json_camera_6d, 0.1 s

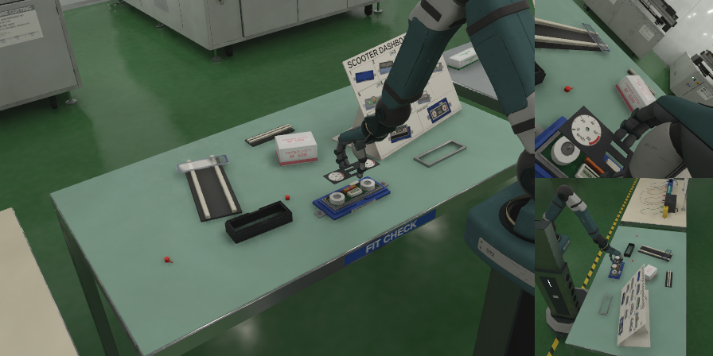R 212 -26 1403, 7 82 57, -54 -46 71, 43, tips 15 17 125, 24 75 126, 7 75 126. Base. Camera 871, -7 -83 -56
{"arm": {"position": [0.212, -0.026, 1.403], "rotation": [-0.839, 0.357, -0.411, -0.541, -0.455, 0.707], "gripper": 0.043, "thumb": [0.015, 0.017, 0.125], "index": [0.024, 0.075, 0.126], "middle": [0.007, 0.075, 0.126]}, "base": [0.000, 0.000, 0.000]}

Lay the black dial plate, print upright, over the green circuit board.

{"arm": {"position": [0.214, -0.019, 1.408], "rotation": [-0.839, 0.357, -0.411, -0.540, -0.455, 0.708], "gripper": 0.028, "thumb": [0.015, 0.022, 0.125], "index": [0.024, 0.073, 0.125], "middle": [0.007, 0.073, 0.125]}, "base": [0.000, 0.000, 0.000]}
